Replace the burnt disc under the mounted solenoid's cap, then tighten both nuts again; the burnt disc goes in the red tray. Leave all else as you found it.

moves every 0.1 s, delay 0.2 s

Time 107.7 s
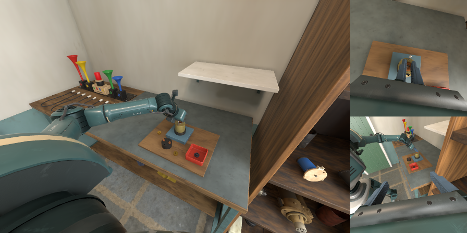C536 R597545272433543561565493576110e621575187 L508605388533578554585500448012e420563329 E534536

L499501499500500500540
L499501500500500500540
L500500500500500500540
L501500500500500500540
L501500499500500500538
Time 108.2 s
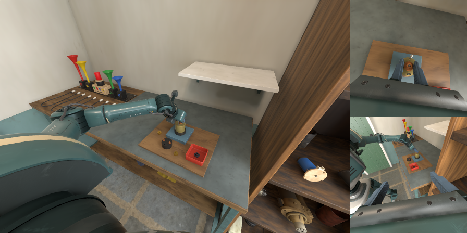C536 R597545272433543561565493576110e621575187 L507605388533577554585500448034e420563329 E534536

hold
hold
hold
hold
hold
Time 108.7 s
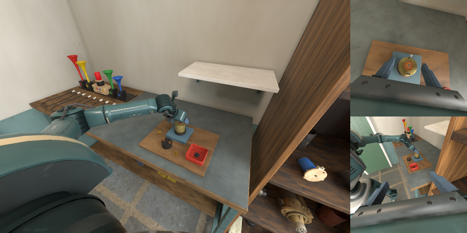C536 R597545272433543561565493576110e621575187 L507605388533577554585500448072e420563328 E534536

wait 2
L501498500
L501490500
L500481500
L496476497500502500500
L492478492501503500500
L482490480502505499500
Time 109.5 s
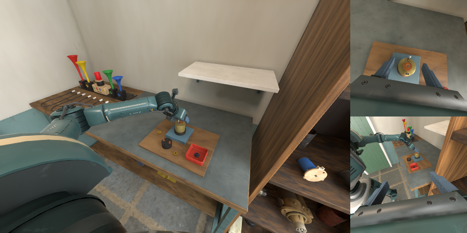C536 R597545272433543561565493576110e621575187 L507600388533577554585500448072e420561329 E534536

L472503469502508498500
L468516465502509497500
L470525466502509497500
L472531468502509497500
L473532470502509498500
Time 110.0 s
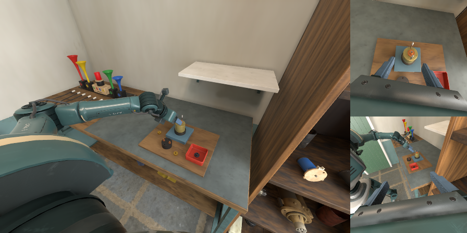C536 R597545272433543561564493576110e621575187 L496600375542574552578500438072e402552317 E534536

L477529473502508498500
L483523479501506498500
L490513488
L496505496500501500500
hold
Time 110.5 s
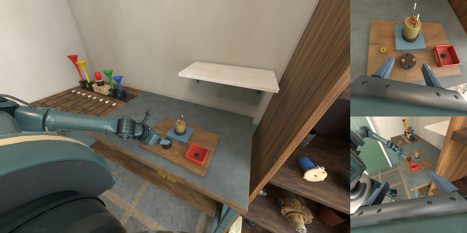C536 R597545272433543561565493576110e621575187 L484615361551571549569500428072e393543309 E534536

hold
hold
hold
L506510506
L512520511
L514525513
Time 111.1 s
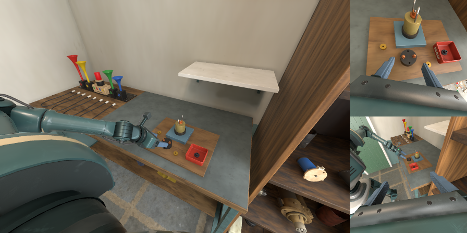C536 R597545272433543561565493576110e621575187 L484615361551571549569500428072e393543309 E534536

L513524513
L511519510
L508513507e508510507
L503506503
L501501501
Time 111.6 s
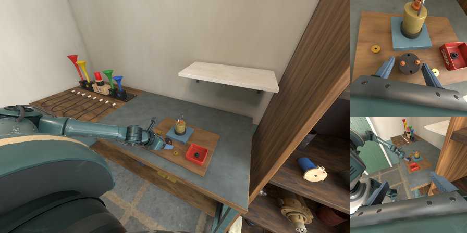C536 R597545272433543561565493576110e621575187 L490627367551571549569500428072e400555315 E534536

hold
hold
L500500500500500500460
L500500500500500500460
L500500500500500500460
L500500500500500500460
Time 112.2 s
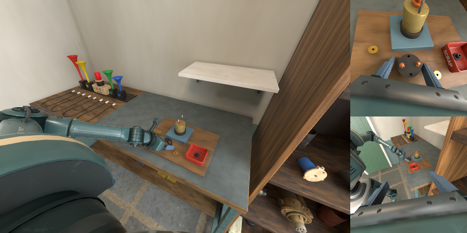C536 R597545272433543561565493576110e621575187 L491628368551571549569500428068e401555315 E534536

L500500500500500500460
L500500500500500500490
L500498500500500500490
L500490500500500500490
L500480501
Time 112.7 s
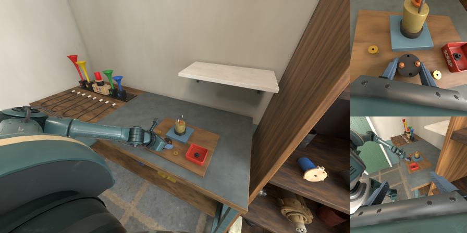C536 R597545272433543561565493576110e621575187 L491627368551571549569500428053e400555315 E534536

L500468501500499500500
L500458501
L501453502
L504453505
L510457513501499500500
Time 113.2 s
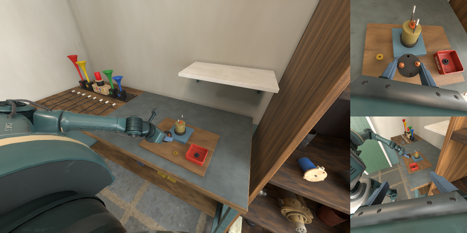C536 R597545272433543561565493576110e621575187 L491610368551571549570500428053e397548313 E534536

L514463520
L516477521
L514491518
L508499510
hold
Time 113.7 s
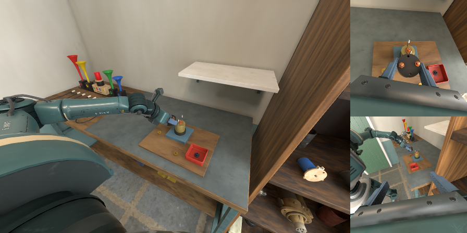C536 R597545272433543561565493576110e621575187 L497595376550571550570500429053e402550317 E534536

L500500500
hold
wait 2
L509500509499499500500
L518501519
L524501524499499501500
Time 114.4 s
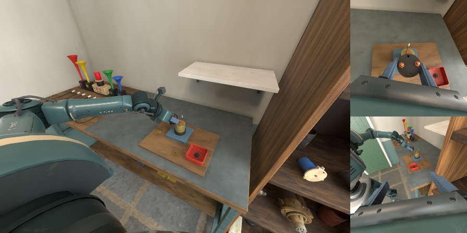C536 R597545272433543561565493576110e621575187 L498595378550571550570500429053e404552319 E534536

L523502523e527511518
L516502515500499501500
L508504508
L502506503
L500506501
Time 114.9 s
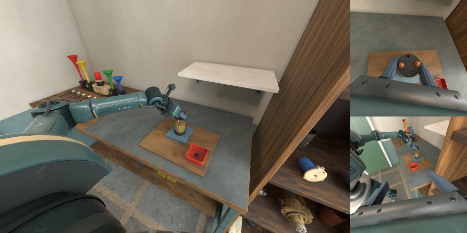C536 R597545272433543561565493576110e621575187 L508596387549572549572500430053e414557326 E534536

hold
L500502500
hold
hold
L500502499
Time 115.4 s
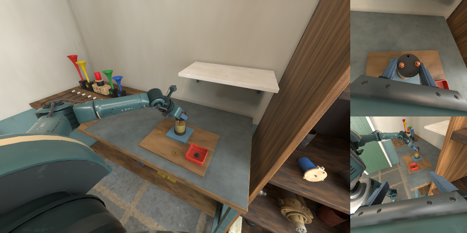C536 R597545272433543561565493576110e621575187 L508598388548572550572500430053e415558327 E534536

L500505499
L499509499
L499512499
L500515499
L500517500
L500513500
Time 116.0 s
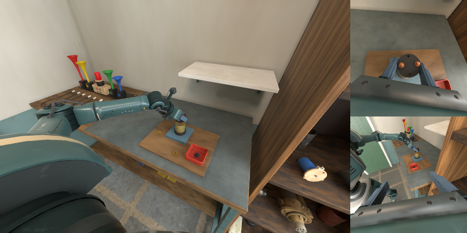C536 R597545272433543561565493576110e621575187 L508602388549572550572500430053e415560326 E534536

L500510500501500499500
hold
hold
hold
L500501500500500500511
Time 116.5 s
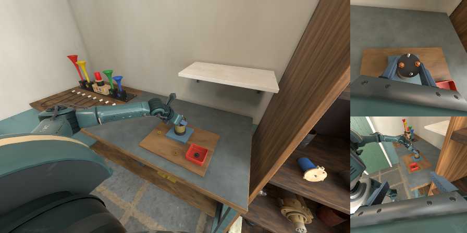C536 R597545272433543561565493576110e621575187 L508607388549571551572500430054e415561326 E534536

hold
L500500500
L500497500
L500487500
L500477501500500501500
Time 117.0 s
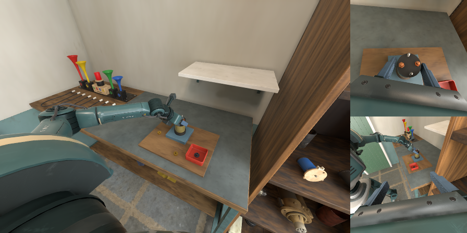C536 R597545272433543561565493576110e621575187 L508607388549571550572500430065e415561326 E534536

L499471500498500503500
L498472496496500506500
L497481485494500510500
L495493473492500514500
L494505467490500515500
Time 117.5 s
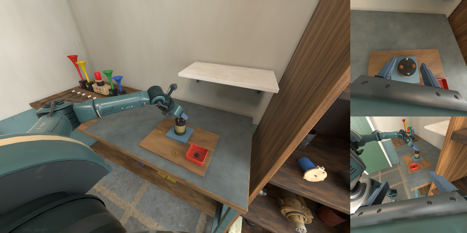C536 R597545272433543561565493576110e621575187 L508595385543577547572502430065e416557328 E534536

L493512466489501515500
L493519466488501514500
L493522467488501513500
L494525468487501513500
L494526468487501512500
